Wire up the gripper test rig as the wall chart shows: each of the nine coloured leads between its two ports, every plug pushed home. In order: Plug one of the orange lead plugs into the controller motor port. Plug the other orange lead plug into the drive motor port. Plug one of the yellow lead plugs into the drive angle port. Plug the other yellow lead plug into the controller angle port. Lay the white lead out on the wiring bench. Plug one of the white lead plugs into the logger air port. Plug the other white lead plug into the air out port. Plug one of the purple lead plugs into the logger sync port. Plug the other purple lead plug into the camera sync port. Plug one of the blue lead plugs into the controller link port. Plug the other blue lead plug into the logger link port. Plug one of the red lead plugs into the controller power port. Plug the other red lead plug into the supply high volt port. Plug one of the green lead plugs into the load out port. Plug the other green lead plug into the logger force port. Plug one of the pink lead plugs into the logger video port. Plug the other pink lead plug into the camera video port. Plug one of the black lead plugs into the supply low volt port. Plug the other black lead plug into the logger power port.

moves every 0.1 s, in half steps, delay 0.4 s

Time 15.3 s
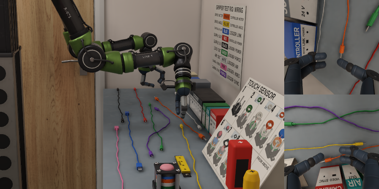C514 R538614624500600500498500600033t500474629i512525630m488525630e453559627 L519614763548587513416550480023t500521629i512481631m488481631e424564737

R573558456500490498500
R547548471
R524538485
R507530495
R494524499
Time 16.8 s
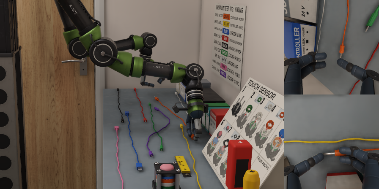C514 R548632612500600501490499600033t500474629i512525630m488524630e464553624 L519614763548587513416550480023t500521629i512481631m488481631e424564737

R442504495m500502502
R452504495i500501501
R478504497
R504504501m500503502
R526504502i500501501
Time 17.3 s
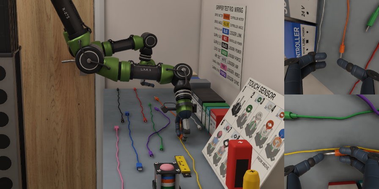C514 R537632611501600501490500600033t500474629i512525630m488524630e450561623 L519614763548587513416550480023t500521629i512481631m488481631e424564737

R540500504
R538488504
R528472502
R514460502
R504456501m500499499
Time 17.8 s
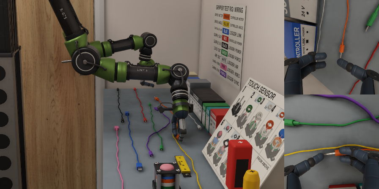C514 R537632611500600501490499600034t500474629i512524629m488526631e451560623 L519614763548587513416550480023t500521629i512481631m488481631e424564737

R498468500i500499500m500498499
R498480500i500499499
Rm500499499
R500496500
hold
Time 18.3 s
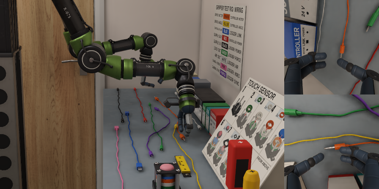C514 R541626611500600500490500600035t500474629i512526631m488527632e454559623 L520614763548587513416550480023t500521629i512481631m488481631e424564737

hold
R498492500t500504500i500496500m500496500 L496498497
R498484500t500505500i500495500m500495500 L496496497498498500500
R498468500498504500500m500495500 L497496495
R498452502498508500500t500502499i500498500m500498500 L497496495498496500500
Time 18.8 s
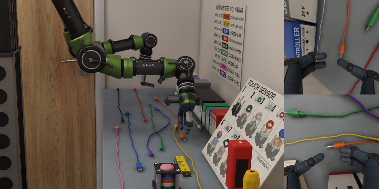C514 R541625611500600500490500600034t500474629i512525630m488525631e454559623 L520614763548587513416550480023t500521629i512481631m488481631e424564737

R497442504498518500500t500507497i500495498m500495498 L497496495498496498500
R495444503500530498500t500501500i500499500m500499500 L497496495
R495458505501546494500t500499501
R493476507503558490500 L498498498498500500500
R493490507507566483500
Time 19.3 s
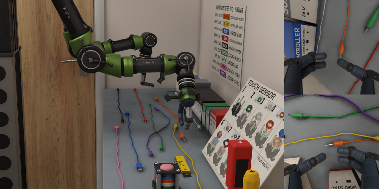C514 R541620611500600500493500600024t500479629i512520630m488520630e453559623 L519614763548587513416550479023t500521629i512481631m488481631e424564737

R493496507508570477500
R491498507510570471500
R491498509513570470500
R489498508515570468500
R491498507519568466500
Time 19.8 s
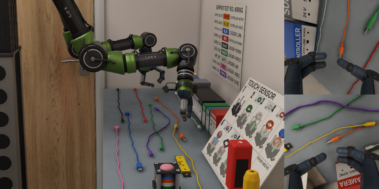C514 R541614613509600501531496595022t500480629i512519630m488519630e455558623 L519614762548587513416550477023t500521629i512481631m488481631e423564737

R491500507521568469500
R491500507523568469500
R493500509524566473500
R493500509526564476500
R493500507527560480500
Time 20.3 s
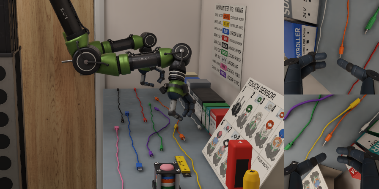C514 R540613614529596501566479572023t500480629i512519630m488519630e450561623 L519614762548587512416550477023t500521629i512481631m488481631e423564737

R493500507525554484500
R493500505520542489500
R495498503515530492500
hold
R498498500505508497500
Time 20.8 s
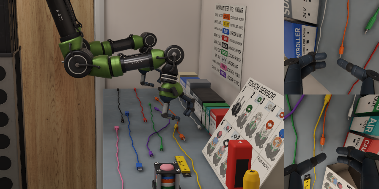C514 R539614616546589500584457533023t500480629i512519630m488519630e443563621 L519614762548587512416550477023t500521629i512481631m488481631e424564737

hold
hold
hold
hold
hold
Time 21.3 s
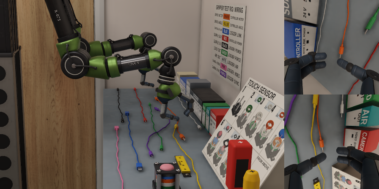C514 R539614617550587499586451514023t500480629i512519630m488519630e440564620 L519614762548587512416550477023t500521629i512481631m488481631e424564737

R498500502
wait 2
R497512504500500502500 L498512500t500503500i500496500m500496500
R497528504501500506500 L499528496500498502500
R499552508502500516500 L501552492497498510500t500503500i500497500m500497500
R501568508502498527500 L503568490495498519500
R501574508501498535500 L505574491492500529500
R503570507500498538500 L505570493491500535500
